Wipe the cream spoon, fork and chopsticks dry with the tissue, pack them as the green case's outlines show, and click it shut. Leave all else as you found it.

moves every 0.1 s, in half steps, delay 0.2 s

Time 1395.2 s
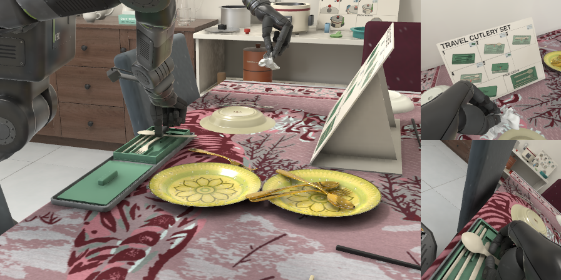C518 R472607579497600501524500597000t517535607i519554608m506544565r490542558l478541552e476508495 L543564624486590459405500532000t519459625i525448626m506457624r489457556l478458551e462517695

Rt500502499i500498498
Rt500501500i500499500
Rt500499500i500501500
Rt500498500i500502500
Rt500497500i500503500
Rt500496500i499504500
Rt500495500i499507500m500499505r500499504l500499502
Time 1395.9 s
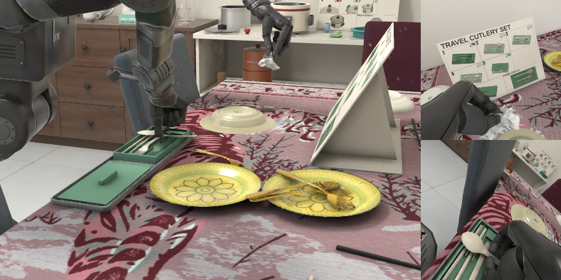C518 R472607578497600501524500597002t517534607i519556608m506544565r490542558l478541552e476508495 L543564624486590459405500532000t519459625i525448626m506457624r489457556l478458551e462517695

Rt500498500m500500506l500499505
Rm500500506
Rm500500505r500500502
Rr500500502l500500502
Rr500500502
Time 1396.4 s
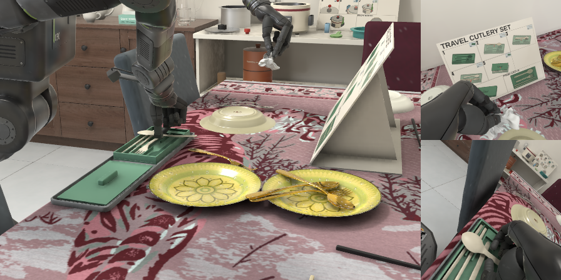C518 R472607578497600501524500597008t517531607i518563608m506544572r490541562l478540557e476508495 L543564624486590459405500532000t519459625i525448626m506457624r489457556l478458551e462517695

Rm500500501r500500502l501500502
Rr500500502
hold
Rl500499501
Rr500499501
hold
R498494500
R498486498
R501478496502500498500
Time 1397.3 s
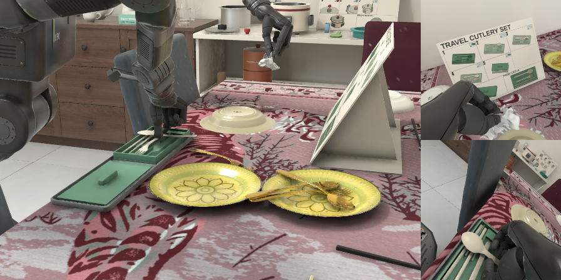C518 R472606579497600501524500597008t517530607i518563608m507543574r490540566l478539560e476508495 L543564624486590459405500532000t519459625i525448626m506457624r489457556l478458551e462517695

R507474493507502497500
R518472489513502494500
R527470483524504492500
R534470478530508491500
R541470475532508490500
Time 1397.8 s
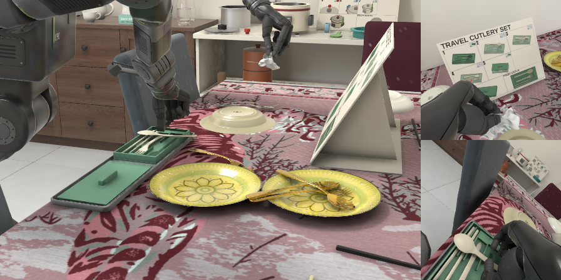C518 R476600577501599510526490596008t517530607i518563608m507543574r490540566l478539560e471508486 L543564624486590459405500532000t519459625i525448626m506457624r489457556l478458551e462517695

R543470473533508488500
R541472475533508488500
R534478478526508490500
R519488487515504495500
hold
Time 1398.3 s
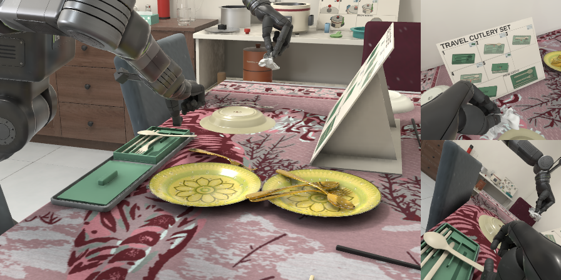C518 R487593572512592537530461587008t517530607i518563608m507543574r490540566l478539560e457522466 L543564623486590459405500532000t519459625i525448626m506457624r489457556l478458551e462518695

hold
hold
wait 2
Rt500498503i500503504m500500503
Rt501489511i498514513m499501516
Rt501477517i499528517m498519539
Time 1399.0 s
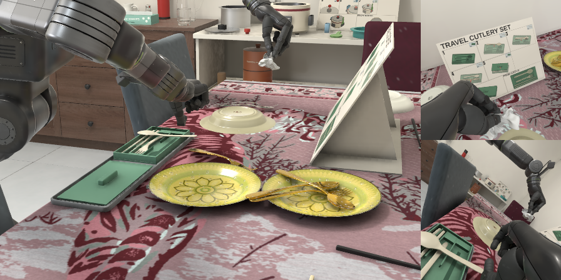C518 R488592571513591539530459586008t517530607i518563608m507543574r490540566l478539560e456524465 L543564623486590459405500532000t519459625i525448626m506457624r489457556l478458551e462517695

Rt500465514i505536511m499552547
Rt499471506i507526503m500556534
Rt497481499i506511499m501544512
Rt498491498i503504499m501521500
Rt498495499
